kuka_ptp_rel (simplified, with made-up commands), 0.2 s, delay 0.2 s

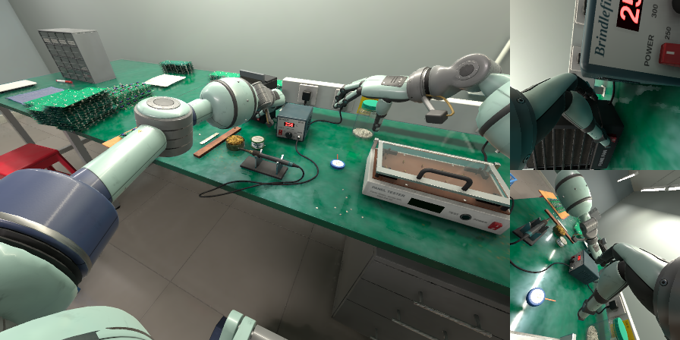R joints 86 26 -69 74 96 -47 -42, 701 -13 151, 45 25 -86, 18 92 36, 96, tips 15 -12 123, 21 104 125, 4 107 125, -13 107 122. L joints 90 21 -100 38 49 -26 5, 879 288 50, 55 49 -67, -80 56 -24, 79, tips 14 9 124, 22 -81 125, 3 -89 126, -13 -91 121. Torso joints 91. Camera 124 33 379, 72 31 -63, 39 -92 -1

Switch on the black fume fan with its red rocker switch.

L: PTP_REL {A1 -0.02, A2 -0.03, A3 0.00, A4 -0.08, A5 0.06, A6 0.04, A7 -0.07}
L: GRIP(63.5)
L: SET_thumb({thumb_x 0.5, thumb_y 0.9, thumb_z 0.1})
